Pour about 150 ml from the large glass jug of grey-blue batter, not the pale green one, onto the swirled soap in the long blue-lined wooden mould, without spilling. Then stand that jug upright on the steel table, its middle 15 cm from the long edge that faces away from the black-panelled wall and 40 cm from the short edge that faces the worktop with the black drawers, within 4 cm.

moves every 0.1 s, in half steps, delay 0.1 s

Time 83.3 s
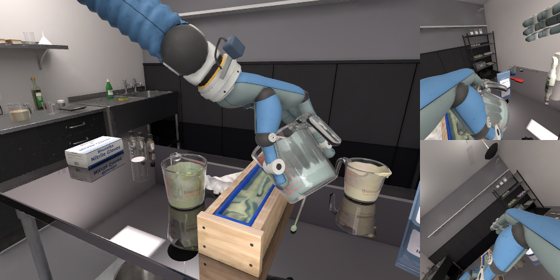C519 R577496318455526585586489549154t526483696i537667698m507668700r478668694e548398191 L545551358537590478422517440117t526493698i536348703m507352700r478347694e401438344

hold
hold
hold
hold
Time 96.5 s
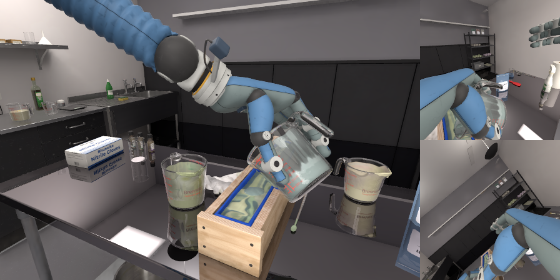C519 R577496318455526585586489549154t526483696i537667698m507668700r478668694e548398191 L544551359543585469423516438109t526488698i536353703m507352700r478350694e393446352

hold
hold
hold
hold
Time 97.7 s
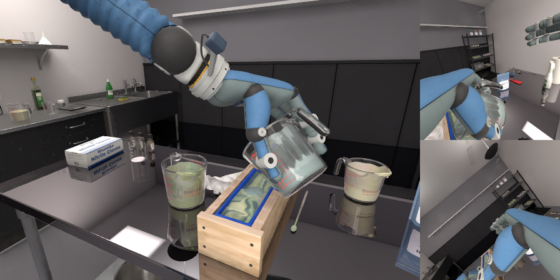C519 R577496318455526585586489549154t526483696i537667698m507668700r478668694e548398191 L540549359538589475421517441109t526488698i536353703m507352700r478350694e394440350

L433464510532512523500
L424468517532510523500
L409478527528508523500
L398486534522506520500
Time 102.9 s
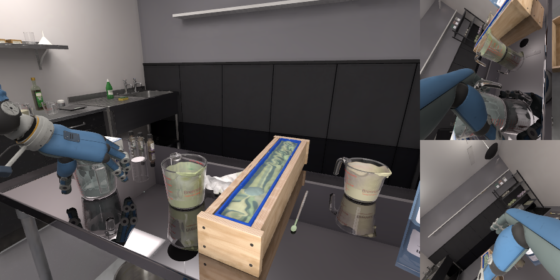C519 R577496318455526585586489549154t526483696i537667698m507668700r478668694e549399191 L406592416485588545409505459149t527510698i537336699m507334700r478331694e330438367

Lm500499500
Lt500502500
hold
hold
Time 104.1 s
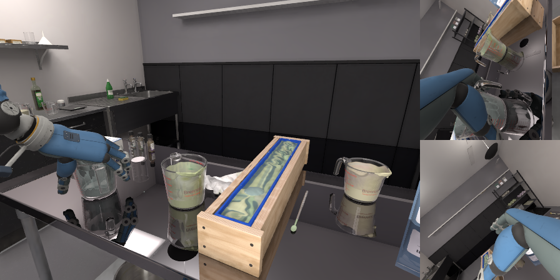C519 R577496318455526585586489549154t526483696i537667698m507668700r478668694e549399191 L406592416485588545409505459154t526517696i537333698m507332700r478331694e330438367

hold
hold
hold
hold
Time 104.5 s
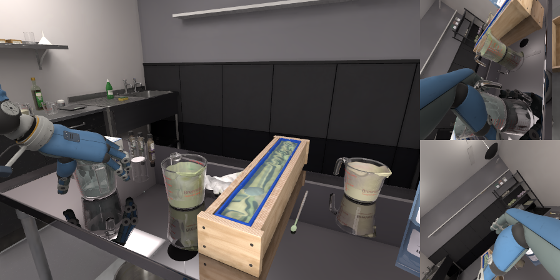C519 R577496318455526585586489549154t526483696i537667698m507668700r478668694e549399191 L406592416485588545409505459154t526517696i537333698m507332700r478331694e330438367

L498496498
L498492498
L498480496
L499466492
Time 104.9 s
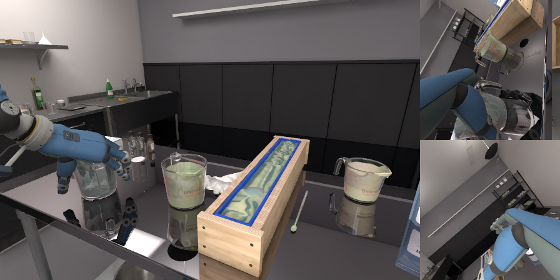C519 R577496318455526585586489549154t526483696i537667698m507668700r478668694e549399191 L406591416485588545409505459154t526517696i537333698m507332700r478331694e330438367

L501450488e501464488
L501438486
L501424486
L499412486
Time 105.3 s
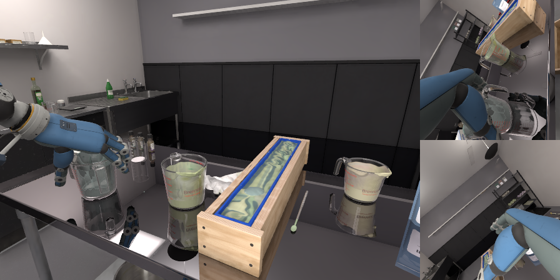C519 R577496318455526585586489549154t526483696i537667698m507668700r478668694e549399191 L406582414485588545409506459154t526517696i537333698m507332700r478331694e328431365

L500402482
L497394474e505408450
L494394461e503406444
L487396447e502406438
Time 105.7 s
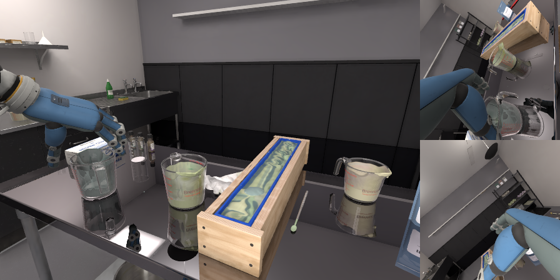C519 R577496318455526585586489549154t526483696i537667698m507668700r478668694e549399191 L407564410486588545409506459154t526517696i537333698m507332700r478331694e327416358

L486406440e506410438
L487416443e510420439
L488438455
L491460471
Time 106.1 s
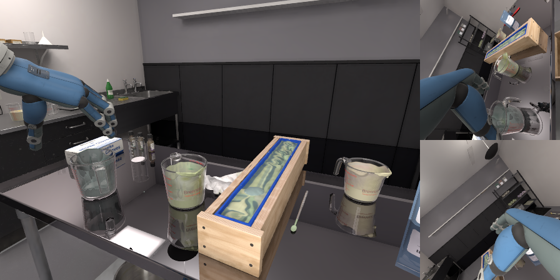C519 R577496318455526585586489549154t526483696i537667698m507668700r478668694e549399191 L405548399486588546409507459154t526517696i537333698m507332700r478331694e323400346

L493480485
hold
L496496498
hold
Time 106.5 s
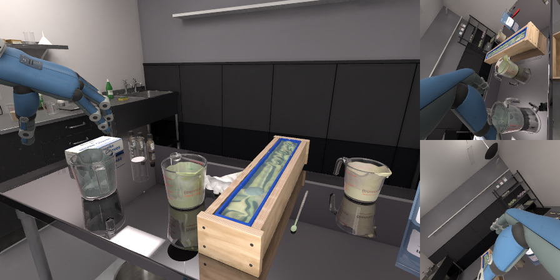C519 R577496318455526585586489549154t526483696i537667698m507668700r478668694e549399191 L405544397485588545409506459154t526517696i537333698m507332700r478331694e323395341

hold
hold
hold
hold
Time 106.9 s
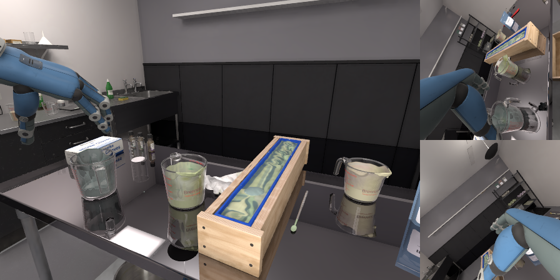C519 R577496318455526585586489549154t526483696i537667698m507668700r478668694e548399191 L405544397485588545409505459154t526517696i537333698m507332700r478331694e324394341

L498498502
L498498502
hold
hold
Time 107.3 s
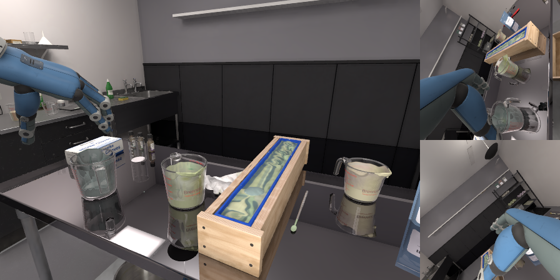C519 R577496318455526585586489549154t526483696i537667698m507668700r478668694e548399191 L405544397485588545409505459154t526517696i537333698m507332700r478331694e324394341

hold
hold
hold
hold
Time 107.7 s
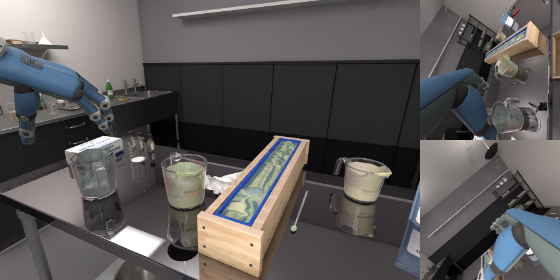C519 R577496318455526585586489549154t526483696i537667698m507668700r478668694e548399191 L405544397485588545409505459154t526517696i537333698m507332700r478331694e324394341

hold
hold
hold
hold
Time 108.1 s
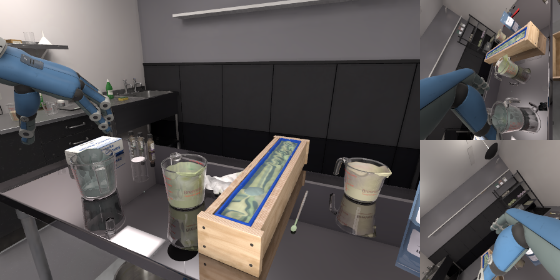C519 R577496318455526585586489549154t526483696i537667698m507668700r478668694e548399191 L405544397485588545409505459154t526517696i537333698m507332700r478331694e324394341

hold
hold
hold
hold
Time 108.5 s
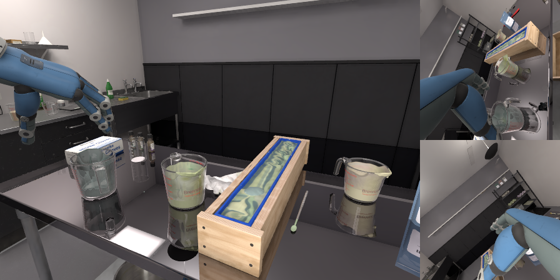C519 R577496318455526585586489549154t526483696i537667698m507668700r478668694e548399191 L405544397485588545409505459154t526517696i537333698m507332700r478331694e324394341

hold
hold
hold
hold
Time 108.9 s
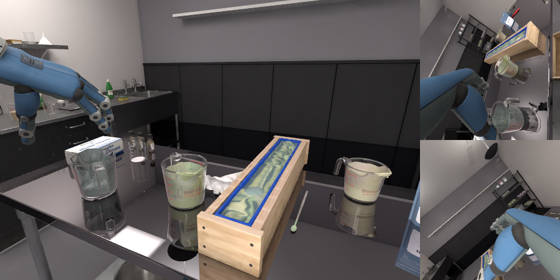C519 R577496318455526585586489549154t526483696i537667698m507668700r478668694e548399191 L405544397485588545409505459154t526517696i537333698m507332700r478331694e324394341

done
